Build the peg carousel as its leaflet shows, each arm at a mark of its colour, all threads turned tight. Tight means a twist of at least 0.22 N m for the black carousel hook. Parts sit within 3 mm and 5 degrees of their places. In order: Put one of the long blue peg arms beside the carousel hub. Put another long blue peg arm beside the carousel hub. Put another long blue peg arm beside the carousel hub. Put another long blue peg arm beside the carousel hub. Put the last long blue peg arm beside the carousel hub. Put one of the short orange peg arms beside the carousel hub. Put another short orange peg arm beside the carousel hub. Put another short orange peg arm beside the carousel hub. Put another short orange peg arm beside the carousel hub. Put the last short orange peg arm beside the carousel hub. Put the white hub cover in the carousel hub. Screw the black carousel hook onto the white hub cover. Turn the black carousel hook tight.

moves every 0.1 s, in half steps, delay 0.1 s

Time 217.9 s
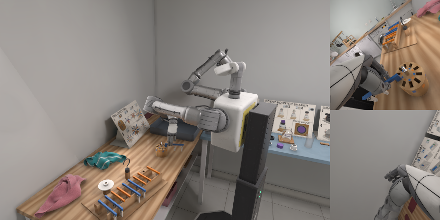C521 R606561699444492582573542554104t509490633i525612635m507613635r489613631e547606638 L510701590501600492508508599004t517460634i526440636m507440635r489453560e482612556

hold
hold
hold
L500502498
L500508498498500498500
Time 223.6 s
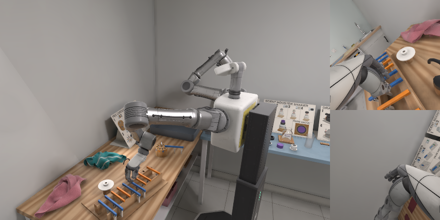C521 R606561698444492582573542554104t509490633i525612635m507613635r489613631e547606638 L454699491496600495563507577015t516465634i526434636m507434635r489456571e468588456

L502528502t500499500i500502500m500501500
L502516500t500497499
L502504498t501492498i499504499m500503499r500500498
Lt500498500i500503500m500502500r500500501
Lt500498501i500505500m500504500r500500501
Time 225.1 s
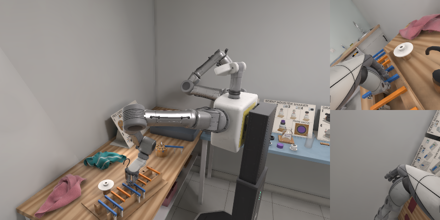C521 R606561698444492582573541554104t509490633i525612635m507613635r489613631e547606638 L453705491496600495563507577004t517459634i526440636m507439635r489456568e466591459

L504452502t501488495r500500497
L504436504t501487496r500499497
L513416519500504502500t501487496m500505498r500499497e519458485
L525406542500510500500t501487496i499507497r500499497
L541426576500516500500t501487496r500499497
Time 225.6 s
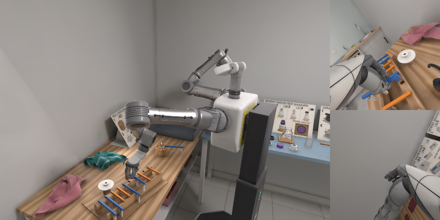C521 R606561698444492582573541554104t509490633i525612635m507613635r489613631e547606638 L454691492495600495564507576004t517460634i525440636m506439635r489455563e471584453

L555456603498522500500t501487496
L562480618498526500500t501487496r500499499
L566494622500526500500t500487496r500499499e463498645
L568498622500526498500t500487496e474502652
L568498620500528498500t500487496i498507498e486508647
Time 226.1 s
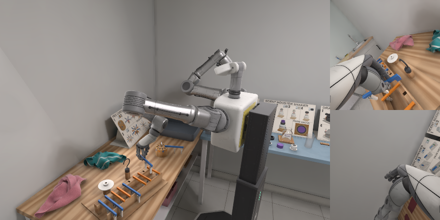C521 R605561699444492582573541554104t509490633i525612635m507613635r489613631e547606637 L468680519494600496578508562004t517459634i526440635m506439635r489454560e465579476

L568498620502528500500t500487496e497510644
L568500620502526500500t500487496e509512644
L566500620502526498500t500488495
L566502620502528498500t500488495
L564514616502528498500t500488495
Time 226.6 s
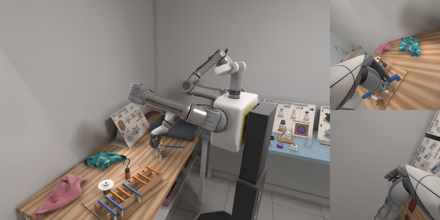C521 R606561699444492582573542554104t509490633i525612635m507613635r489613631e547606637 L485679551493600497591508541004t517459635i525440636m506439635r489454560e465581515

L559532606502524500500t500488496
L541560574502516500500t500488496
L523578539502510500500t500488496
L509570513t500487496
L502548502t500487496
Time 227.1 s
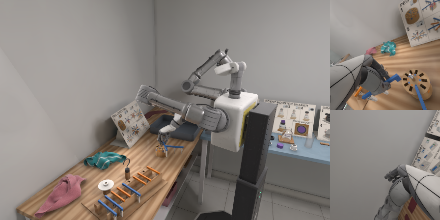C521 R606562699444492582573542554104t509490633i525612635m507613635r489613631e547606638 L498691575492600497597508524004t517460634i525440636m506439635r489454560e473593541

L500522496t500487496
L500506496t500487496
Lt500488496
Lt499488496
Lt499488496
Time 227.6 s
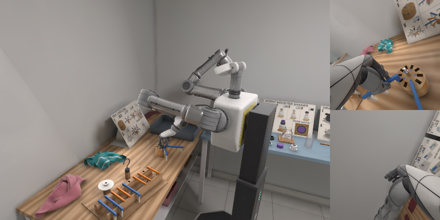C521 R606561699444492582573542554104t509490633i525612635m507613635r489613631e547606638 L498698575493600498597508523004t517460634i525440636m506439635r489454560e473598543

Lt499487496
Lt499487496
L500500496t499488496
Lt499488496
Lt499488496
L502498498t499488496
Lt499488496
L502500498500498498500t499488496
L500506500498496496500t499488496
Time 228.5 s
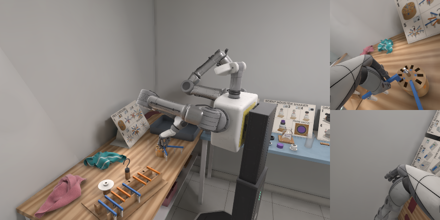C521 R606561699444492582573542554104t509490633i525612635m507613635r489613631e547606638 L498698575493600498597508523004t517460634i525440636m506439635r489454560e473598543

L498512502496496498500t499488496
L500514500t499488496
L502514498t499488496
L502514498t499488496
L502510498t498488496
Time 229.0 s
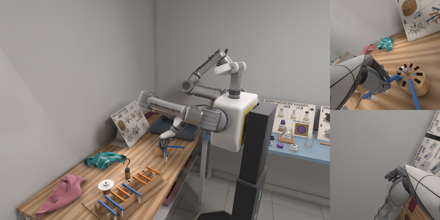C521 R606561699444492582573542554104t509490633i525612635m507613635r489613631e547606638 L498701575494600496597507525004t517460634i525440636m506439635r489454560e473601543

Lt498488496
Lt498488496
Lt498488496
Lt498488496
L500502498t498488496
L500508498t498488496
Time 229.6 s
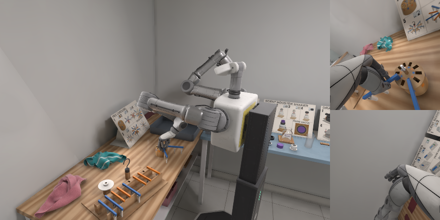C521 R606561699444492582573542554104t509490633i525612635m507613635r489613631e547606638 L498703575494600496597507525004t517460634i525440636m506439635r489454560e473602544

L500510498498500498500t498488496
L500510498t498488496
L500508498t499494498i500503499m500503499
Lt500499500i500500501m500501500
Lt500501500i500499500m500499500
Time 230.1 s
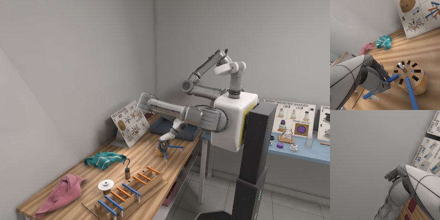C521 R606561699444492582573542554104t509490633i525612635m507613635r489613631e547606638 L497705575495600495597506525004t517460634i526440636m506439635r489454560e473604544

hold
L502500498t500501499i500499499m500499499
Lt500501500i500498500m500498500
Lt499504500i500495500m500496500
hold
Lr500502505
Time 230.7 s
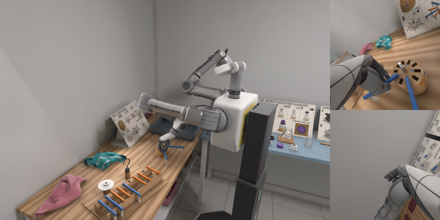C521 R606561699444492582573542554104t509490633i525612635m507613635r489613631e547606638 L498706575495600495597506525010t516463634i526437636m507436635r489454560e473604544

hold
Lr500501506
L502498498r500501506
Lr500501506
hold
